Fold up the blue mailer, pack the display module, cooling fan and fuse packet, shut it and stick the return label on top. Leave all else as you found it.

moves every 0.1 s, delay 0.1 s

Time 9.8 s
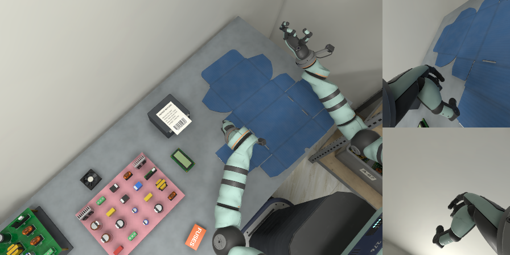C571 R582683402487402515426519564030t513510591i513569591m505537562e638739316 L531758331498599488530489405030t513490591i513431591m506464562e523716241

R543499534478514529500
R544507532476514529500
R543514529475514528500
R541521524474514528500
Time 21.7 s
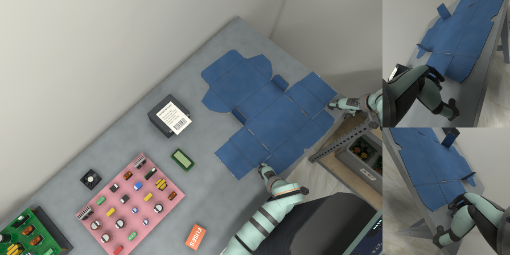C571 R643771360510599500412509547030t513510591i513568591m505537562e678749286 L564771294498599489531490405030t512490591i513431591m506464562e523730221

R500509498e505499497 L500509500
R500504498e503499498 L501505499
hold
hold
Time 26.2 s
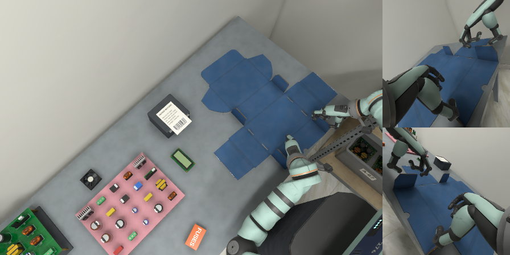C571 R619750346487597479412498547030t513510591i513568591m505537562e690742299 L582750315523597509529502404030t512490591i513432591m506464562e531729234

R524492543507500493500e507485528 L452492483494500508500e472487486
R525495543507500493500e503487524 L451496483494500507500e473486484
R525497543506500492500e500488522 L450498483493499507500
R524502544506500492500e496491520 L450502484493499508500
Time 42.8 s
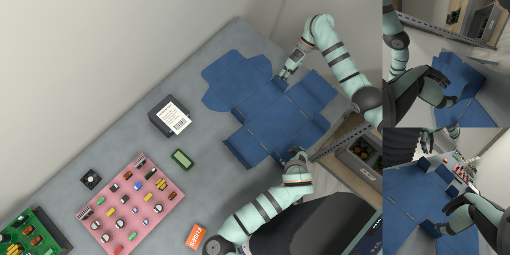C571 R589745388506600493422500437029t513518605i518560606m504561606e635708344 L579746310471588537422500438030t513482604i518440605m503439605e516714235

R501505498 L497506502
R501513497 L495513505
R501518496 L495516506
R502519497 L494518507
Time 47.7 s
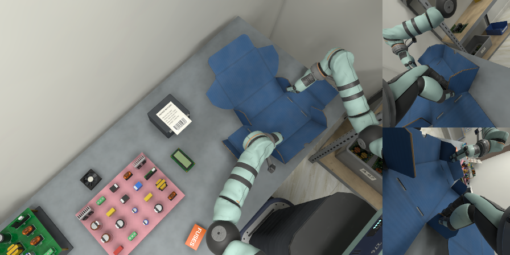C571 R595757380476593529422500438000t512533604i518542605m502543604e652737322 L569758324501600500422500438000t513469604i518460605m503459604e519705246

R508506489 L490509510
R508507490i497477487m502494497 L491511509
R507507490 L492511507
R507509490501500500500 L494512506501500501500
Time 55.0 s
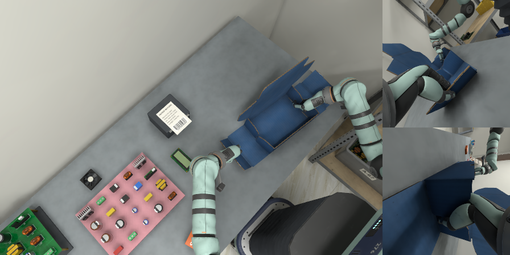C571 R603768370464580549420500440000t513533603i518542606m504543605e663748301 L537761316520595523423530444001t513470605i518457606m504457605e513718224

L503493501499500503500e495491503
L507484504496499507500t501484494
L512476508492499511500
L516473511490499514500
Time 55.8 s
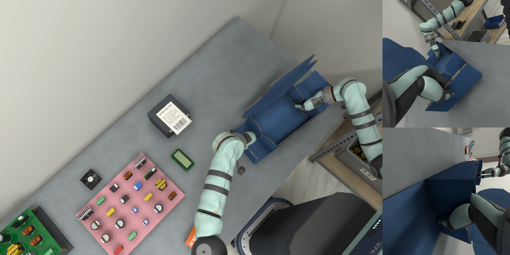C571 R603768371464580548420500440000t514533604i518542605m504543605e663748301 L546746323491600502420494440000t513467604i518457605m503456605e512695243

L527486519489498514500
Rm499498499 L528489520489499514500
L529493520491499512500
L529496520494499509500
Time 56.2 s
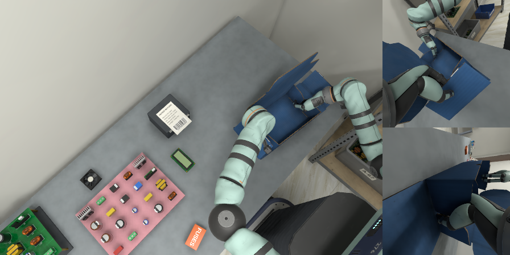C571 R603768371464580548420500440000t514533604i518542605m504543605e663748301 L557741332470594486426467441000t512467604i518457605m503456605e527684261

L526500518496500505500
L523502515499500502500t503487495m501507497
L516502510
L507501504
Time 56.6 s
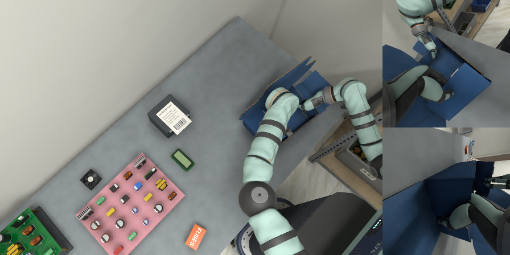C571 R603768371464580549420500440000t514533604i518542605m503543605e663748301 L567741339463591480429459443000t512467604i518456605m503456606e541683269

hold
hold
hold
L501499500t501493498i499505498m500504498
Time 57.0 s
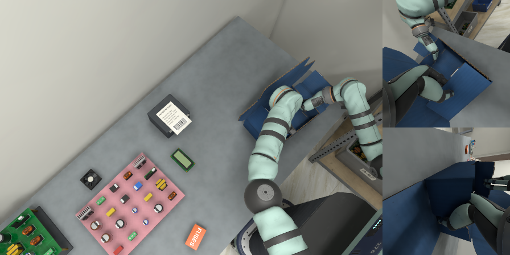C571 R603768370465580549420501440000t514533604i518542605m503543605e663748301 L568742340463591481429459442000t513467604i518456605m504456606e542683269

L501498500t500501500i500501500m500501500
L501497500i500499500m500499500
Lt500501500i500499500m500498500
L501498499t500501500i500498500m500497500
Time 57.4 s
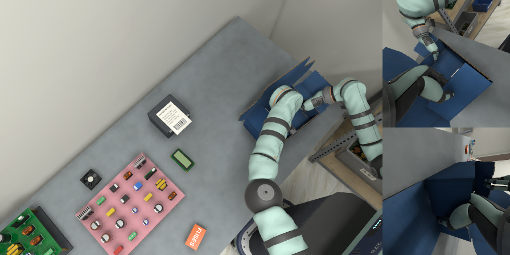C571 R603768371464580549420501440000t514533604i518542605m503543605e663748301 L568741340463591481429459442002t513469604i519455605m504455606e542683269

L501496499t500502500i500497500m500497500
L498491497502500498500t500509500i500489500m500490500
L495486495503500495500t500517500i500485500m500486499
L489480491505501492500t501524499i500482500m500486499
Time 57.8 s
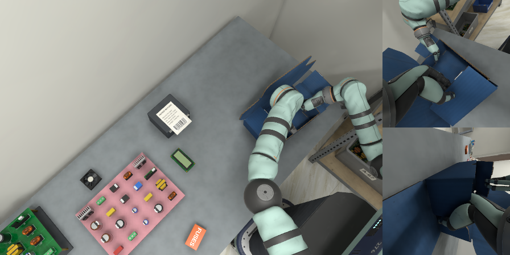C571 R603768371464580549420500440000t514533604i518542605m503543605e663748301 L568739340465592483428462442014t512475604i519448605m503448606e538682267

L483477487508501489500t501524498i499483500m500484499
Rt506529484i497474484m501496498 L474483480510501487500t500511500m500488500
L465493473511502485500t499500500m500492500
L459501469512502484500
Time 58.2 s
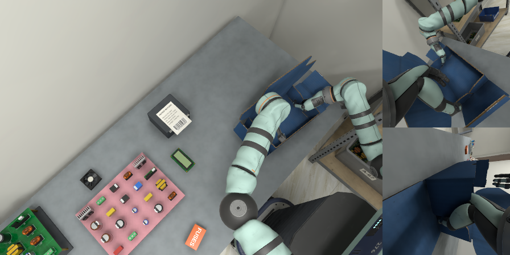C571 R603768371464580548420500440000t513533604i518542605m503543605e663748301 L559732333482598496422483439055t513498604i518430606m503430605e518686253

L457506468512501484500
L457513469511501484500
L460521472510502485500
L470529480510502486500
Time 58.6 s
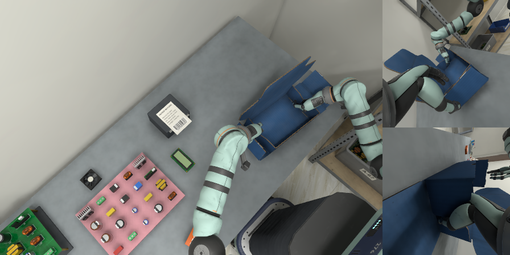C571 R603768370464580549420500440000t513533604i518542605m504543605e663748301 L541736320506599514420513441052t512493604i518429605m503429605e506702229

L481535488510501486500
L494538497510501486500
L506535505510501487500
L516525511509501488500
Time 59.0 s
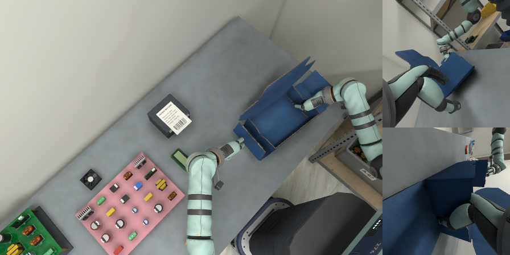C571 R603768370464580549420501440000t513533604i518542605m504543605e663748301 L535752317528592529425539447052t512493604i518429605m503429605e513719223

L522512516508501490500
L525500518507501493500e516508515
L525493518505500495500
L525491517502500497500
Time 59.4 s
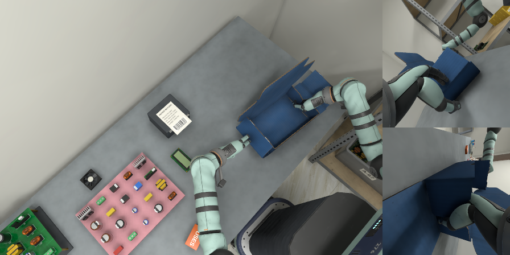C571 R603768370465580549420501440000t513533604i518542605m504543605e663748301 L545755324541583539431556454052t512493604i517429605m503429605e521724229

L526492517
L526494515
L525496512
L522496510
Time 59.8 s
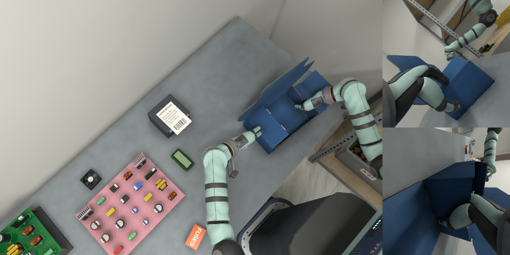C571 R603768370465580549420501440000t513533604i518542605m504543605e663748301 L556753331543582539432557454052t512493604i517429605m503429605e525724235

L519495510499499502500
L515496509497499505500
L512498508495500508500
L508499505492499511500m500499500
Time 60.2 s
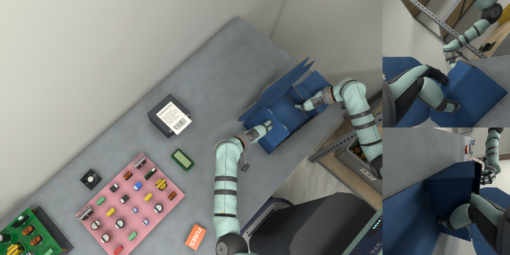C571 R603768370465580549420501440000t513533604i518542605m504543605e663748301 L563752336538585537430552452052t512493604i517429605m503429605e526721239

L505501503490499513500
L504503502489499514500
L504503503489498514500e496474518
L504503502489498514500t501499501
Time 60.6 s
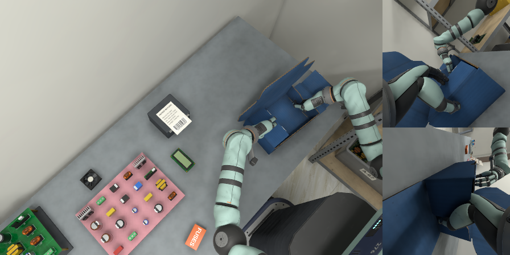C571 R603768370465580549420501440000t513533604i518542605m504543605e663748301 L565753337520595523423530444052t512494604i517429605m503428605e523711246

L503504502489499514500
L503504502490499513500
L503503501492499511500
L501501500496500507500t500499500
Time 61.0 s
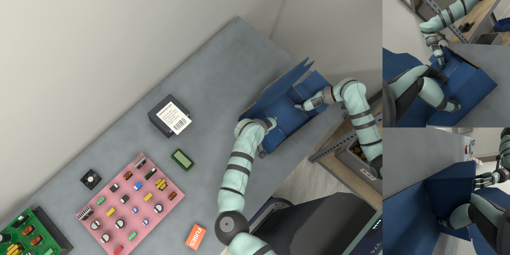C571 R603768370465580549420501440000t513533604i518542605m504543605e663748301 L565756338500600508420505440053t513494605i518429605m503428605e526702254

Lt500494500i500504500m500502500
Lt500487499i500508500m500505500
Lt501483498i500511499m500506499
Lt500488499i500507500m500503500
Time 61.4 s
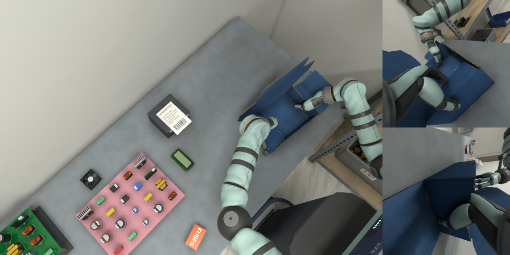C571 R603768370465580549420501440000t513533604i518542605m504543605e663748301 L565756338496600506420500440047t513491605i518432606m503431605e526702254

Lt500491499m500502500
Lt500495499i500501500
L502501501500500502500t500487498i500505499m500503499
L501504501501499505500t502473494i500513497m500507498
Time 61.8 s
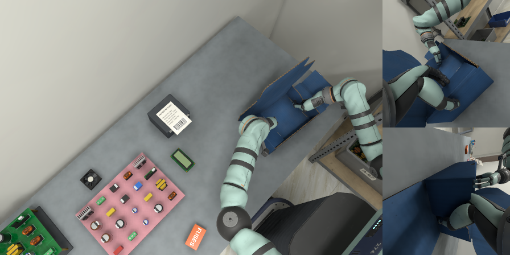C571 R603768370464580549420501440000t513533604i518542605m504543605e663748301 L565756337495600506420500440042t513490604i518436605m503434605e526702254

L499505501503499508500t503461487i499521494m500511497
L499507501504500509500t503463487
Ri497473483m500498499 L499508501505500508500t503466485i500519493m500512497
L499508502505500506500t503471487i500517494m500510499
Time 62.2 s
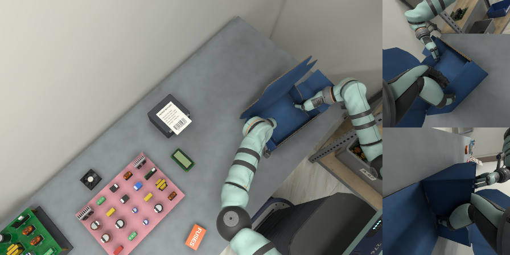C571 R603768370464580549420500440000t514533604i518542605m504542605e663748301 L563758338483598511421493439015t514474602i517448603m503444602e525701254

L498510503505500505500i500518493
L496510503505500505500
L495510503504500504500t503472486i498515494
L494510502505500503500
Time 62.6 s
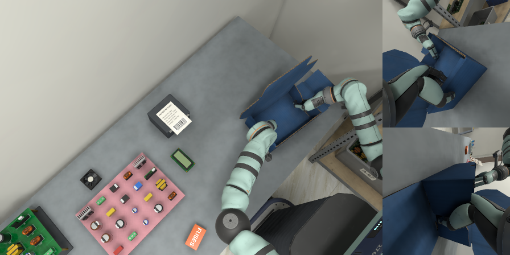C571 R603768370464579549420500440000t514533604i518542605m504542605e663748301 L562759338476595518422492438008t515471602i521451602m503451602e524702253

L493510502506500503500
L492510503506501502500
L491510504506501502500
L490511503506500502500
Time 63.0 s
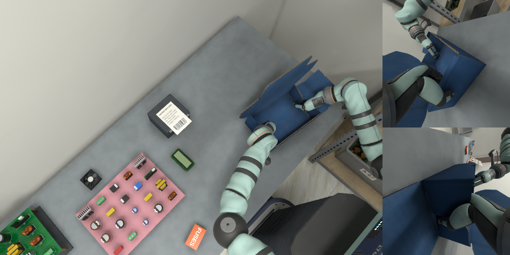C571 R604768370464580549420500440000t514533604i518542605m504542605e663748301 L561761338474593527421496439005t514468600i516451602m503450602e522704250

L491511503505500503500
L491513503504500503500t503478490
L491513503503500503500t503475488i501519492m501509497
L491512502502499502500
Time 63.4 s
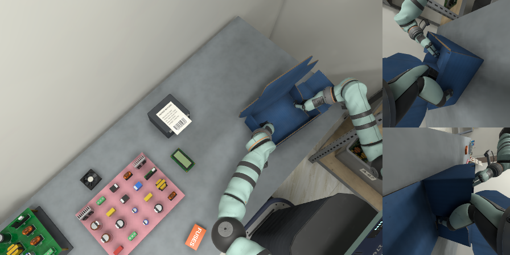C571 R604768370464580549420500440000t514533604i518542605m504542605e663748301 L559762339471589535421498439003t514465600i516450603m503449602e522707247

Rt504529485m500499500 L492511502501499502500
L492511502
hold
hold
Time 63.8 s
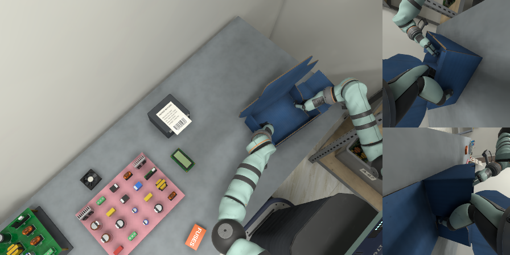C571 R604768370464580549420500440000t514533604i518542605m504543605e663748301 L559763339470588537421498439003t514465600i516450603m504449603e522707247

L492515502t503479489i501518493m500508498
L492520502498498501500t502483493i501515495m500506499
L492521502t502487495i502513496m499505499
L493518501499499502500t503490496i502512496
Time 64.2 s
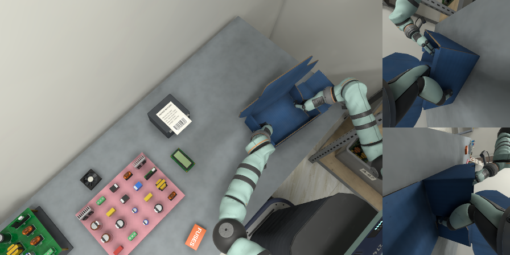C571 R604768370464580549420500440000t514533604i518542605m504543605e663748301 L559766340469588536421497438004t512465601i517449604m504448604e523709247

L494515500t503491497i500511497m500505499
L494514499t502492497i500509497m500504499
L494515499t502492497
L494516499t503493497i500508497m500503499
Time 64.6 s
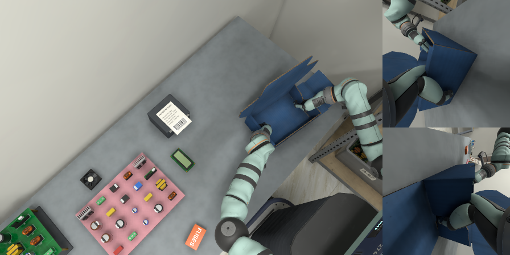C571 R604768370464580549420500440000t514533604i518542605m504543605e663748301 L559768340468588535422496438005t511467602i518450604m503449604e524709248

L493515499500500501500
L493514498t503493498i499507498
hold
hold
R498501499t503522489i498478488 L493511499500499504500i500506498
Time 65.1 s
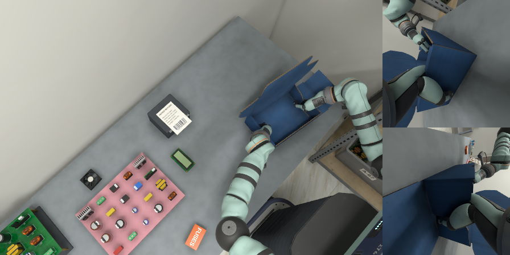C571 R604768370464580549420500440000t514533604i518542605m504543605e663748301 L559768340469589533422496438005t511467602i517450604m503449604e524709248

Rt501508497i499492497m500499500 L493508499499498506500
R498500498t500499500i500501500m500501500 L494506499498498506500
R498498497i500501500m500502500 L494503499498497505500t502494498
R497492492t500499500i500502500m500503500
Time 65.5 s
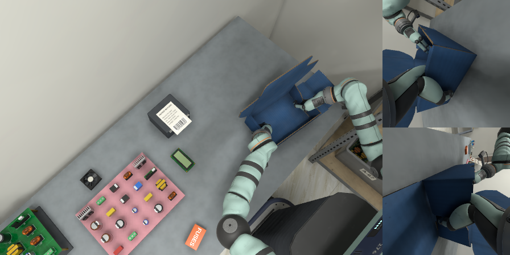C571 R604768370464580548420500440000t513530604i517543606m504543605e663748301 L559768340463588529424489436005t512467602i517449604m503448604e526709250

R496485485t500499500i500505501m500503500 L495502499500499502500
R496478479t500496499i500509499m500507500
R498471478t500490500i500517499m500512500e507501495
R504462485t500483499i500518499m500515500e511497506
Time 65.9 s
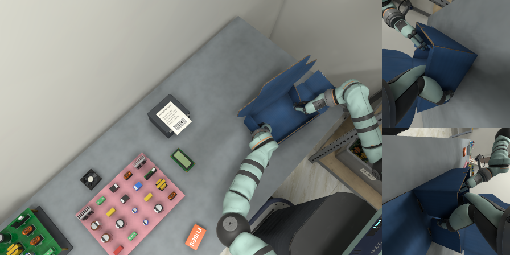C571 R602761363464580549420500440008t513527604i517547606m504549605e666749298 L558768340461588529425488435006t512467602i517449604m503448604e526709250

R508456496498499500500t500488500i501512500e516490522
R505459517493498499500t500495500
R502467537486497498500t500502501
R509478547481497497500
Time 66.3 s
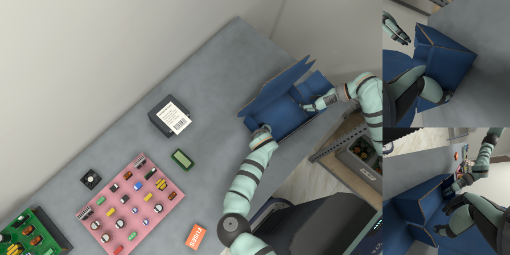C571 R604744366464584542421497439035t513514604i518561605m504562605e672740316 L558768340461587529425488435006t512467602i517449604m503448604e526709250

R520489548478497497500e504458554
R534504537479497497500e507466536
R544517524481497498500e512474522
R547523517482497497500e509476518
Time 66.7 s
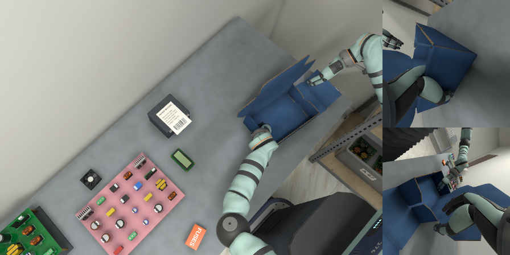C571 R616743384467594511424480438032t513517605i518561605m504562605e676724334 L558768340461587529425488435006t512467602i517449604m503448604e526709250

R544524514483497497500
R529525507488498498500
R512525500493499498500
R499522494497499498500
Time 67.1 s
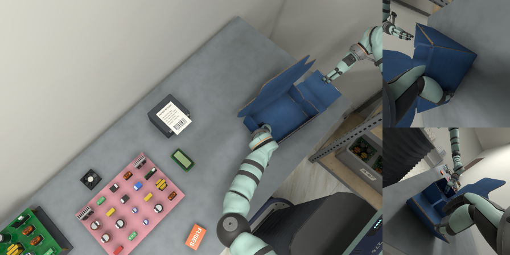C571 R631754388469594488426468441032t513517605i518561605m504562605e674717339 L558768340461587529425488435006t512467602i517449604m503448604e526709250

R493516492
R494508495
hold
hold
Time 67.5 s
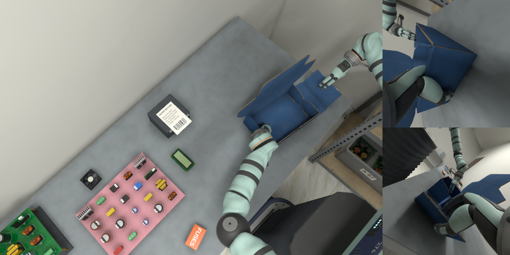C571 R630761386470594486426468441032t513517605i518561605m504562605e673719338 L558768340461587529425488435006t512467602i517449604m503448604e526709250

hold
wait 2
R500500499
hold
hold
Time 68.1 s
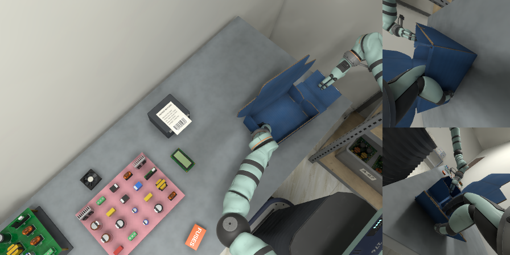C571 R630761386470595487426468441032t513517605i518561605m504562605e672719338 L558768340461587529425488435006t512467602i517449604m503448604e526709250

R499498499
hold
Rt499504500i500497500m500497500
Rt499506500i500495500m500495500
Rt499506500i500495500
Rt500506500i500495500m500495500
Rt500505500i500495500m500495500
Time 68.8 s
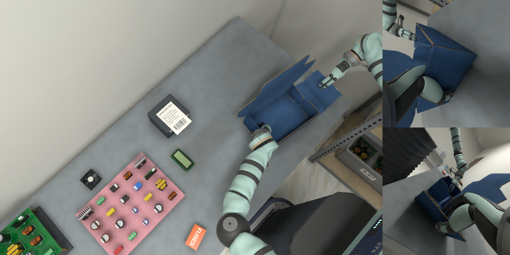C571 R630761386470595487426468441022t512522605i518557605m504557605e672719338 L558768340461587529425488435006t512467602i517449604m503448604e526709250

Rt500506500i500495500m500495500
Rt500506500i500494500m500495500
Rt500506500i500494500m500495500
Rt500506500i500494500m500495500
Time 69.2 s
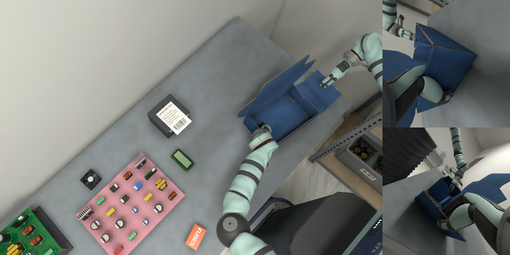C571 R630761386470595487426468441009t513529605i518550606m504551605e672719338 L558768340461587529425488435006t512467602i517449604m503448604e526709250

Rt500506500i500494500m500495500
R500497499500500499500t500506500i500494500m500495500 Lt501493497m500502500
R498489496503502494500t500502499i500498499m500495500
R495479492507504490500t500507498i499495498m500499499
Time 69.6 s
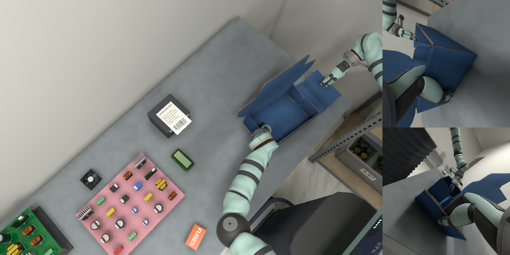C571 R630760386472595487425470441001t513533606i518546607m504546606e674720338 L558768340461588529425488435006t512467602i517449604m503448604e526709250

R489474488509504487500t501513495i499491496m500498498
R483473486510503486500t502519492i499488495m500496497
R480474484511502486500t503519492i499487495m500495497
R478476483510501486500i498487495e499496504
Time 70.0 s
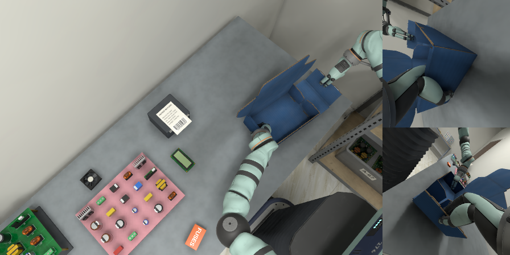C571 R625750382492600503418495443000t512535605i519545606m504546605e681720335 L558768340461588529425488435006t512467602i517449604m503448604e526709249

R475479481510501485500
R473483480510501485500
R472487480510501486500
R472491480509501487500
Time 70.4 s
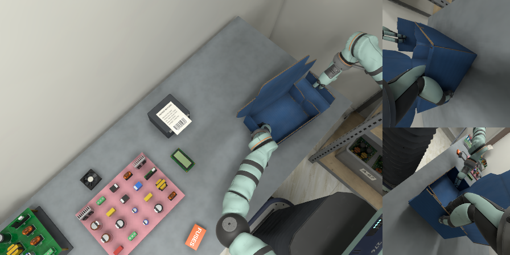C571 R614742375515597519419523445000t512535605i519545606m503546605e677716339 L558768340461588529425488435006t512467602i517449604m503448604e525709249

R472494479507501490500e479495509
R472497479505501493500e477500506
R475500482503500496500
R480502485
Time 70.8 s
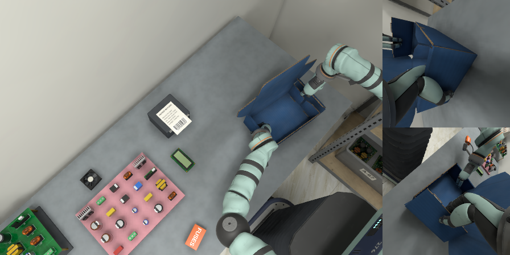C571 R603741367530591528423541450000t512535605i519545606m503547605e668715343 L558768340461588529425488435006t512467602i517449604m503448604e526709250

R489501491
Lm500504499
hold
hold
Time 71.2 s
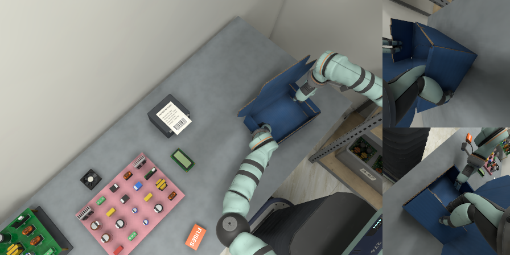C571 R599742364530591529424541450000t512535605i519545606m503546605e666715343 L558768340461587529425488435006t512467602i517449604m503448604e526709250

R499500498t502509497i499493497m500497498
R499499498t500501500i500499500m500499500
R499498498t500499500i500501500m500501500
Rt500499500i500502500m500502500
